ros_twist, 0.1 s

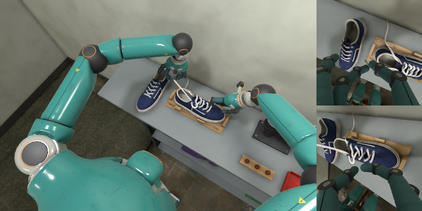R 533 -96 925, -1 49 -87, 30 -83 -47, 29, tips 0 -32 146, 12 -8 133, -12 37 146. L 546 131 968, 0 17 -99, 32 -94 -16, 30, tips 0 8 145, 12 -73 147, -12 -7 146. Base. Camera 144 -131 1693, 31 31 -90, 54 -84 -10

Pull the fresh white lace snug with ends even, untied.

right_twist: {linear: {x: 0.000, y: 0.000, z: 0.000}, angular: {x: 0.00, y: 0.00, z: 0.00}}
right_gripper: {position: 0.030}
right_thumb: {thumb_x: 0.000, thumb_y: 0.000, thumb_z: 0.000}
right_index: {index_x: 0.000, index_y: 0.000, index_z: 0.000}
right_middle: {middle_x: 0.000, middle_y: 0.000, middle_z: 0.000}
left_twist: {linear: {x: 0.008, y: 0.054, z: 0.048}, angular: {x: 0.05, y: -0.04, z: 0.24}}
left_gripper: {position: 0.029}
left_thumb: {thumb_x: 0.000, thumb_y: 0.000, thumb_z: 0.000}
left_index: {index_x: 0.000, index_y: 0.000, index_z: 0.000}
left_middle: {middle_x: 0.000, middle_y: 0.000, middle_z: 0.000}
cmd_vel: {linear: {x: 0.000, y: 0.000}, angular: {z: 0.00}}
